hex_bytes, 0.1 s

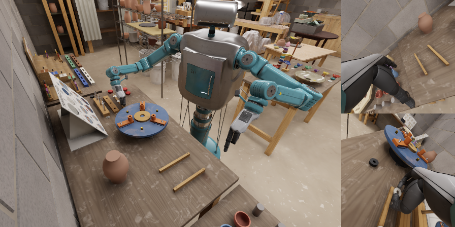R -299 675 957, 0 100 0, 44 0 -90, 10, tips 17 29 107, 18 63 109, 6 43 66. L 262 494 474, 0 100 1, 65 0 76, 72, tips 15 12 123, 16 -106 124, 6 -44 74. Base. Camera 706, 2 61 79, 100 -3 0

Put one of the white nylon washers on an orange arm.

7CF8C1753800800800FFF80080080080080080080080080080080080080080080040A800800800800800800800800800800800800
